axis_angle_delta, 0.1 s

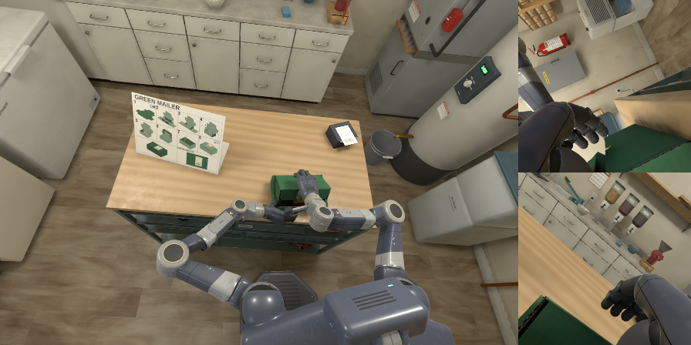R 517 29 1042, 39 3 -92, 92 7 39, 75, tips 15 -1 124, 21 89 125, 4 89 126, -12 90 122, -28 91 108. L 451 64 958, 62 -71 -34, 76 65 3, 71, tips 14 -3 124, 21 -89 125, 4 -89 125, -12 -89 122, -27 -92 108. Base. Camera 108 287 1972, 45 -9 -89, -3 -100 9

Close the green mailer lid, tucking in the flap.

right position: 0.2 0.0 -0.2; rotation: -0.02 -0.94 -0.33 0.4; gripper: 6.5; thumb: 0.0 0.1 0.1; index: 0.0 -1.2 0.0; middle: 0.0 -1.2 0.0; ring: 0.0 -1.2 0.0; little: 0.0 -1.5 0.1
left position: 0.1 0.1 -0.7; rotation: -0.67 0.73 0.14 1.9; gripper: 6.9; thumb: 2.0 -0.2 0.0; index: 0.0 0.1 0.0; middle: 0.0 0.0 0.0; ring: 0.0 0.1 0.0; little: 0.0 0.0 0.0
base: 0.0 0.0 0.0
